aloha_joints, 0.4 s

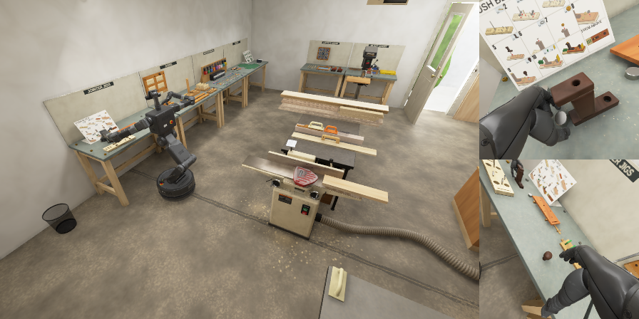R joints 94 103 -80 117 105 -66 -15, 339 -430 1067, 0 0 -100, 88 48 0, 96, tips 15 -12 123, 21 106 124, 4 106 125, -13 107 122, -28 104 102. L joints 64 48 -68 64 78 -43 16, 626 338 869, 0 -25 -97, -100 1 0, 25, tips 15 -19 125, 15 -75 125, 6 -44 74, -10 -40 66, -22 -39 60. Torso joints 318. Base. Camera -1887 1659 2289, 37 -71 -59, -89 -45 -1
[1.113, 0.841, -1.190, 1.123, 1.367, -0.759, 0.275, 0.26, 0.015, -0.019, 0.125, 0.015, -0.075, 0.125, 0.006, -0.044, 0.074, -0.010, -0.040, 0.066, -0.022, -0.039, 0.060, 1.635, 1.797, -1.390, 2.039, 1.826, -1.146, -0.263, 1.00, 0.015, -0.012, 0.123, 0.021, 0.106, 0.124, 0.004, 0.106, 0.125, -0.013, 0.107, 0.122, -0.028, 0.104, 0.102, 0.318, 0.000, 0.000, 0.000]

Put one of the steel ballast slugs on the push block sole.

[1.113, 0.841, -1.190, 1.123, 1.366, -0.758, 0.276, 0.17, 0.015, -0.026, 0.124, 0.015, -0.070, 0.125, 0.006, -0.044, 0.075, -0.010, -0.040, 0.066, -0.021, -0.039, 0.059, 1.635, 1.797, -1.390, 2.039, 1.826, -1.146, -0.263, 1.00, 0.015, -0.012, 0.123, 0.021, 0.106, 0.124, 0.004, 0.106, 0.125, -0.013, 0.107, 0.122, -0.028, 0.104, 0.102, 0.318, 0.000, 0.000, 0.000]
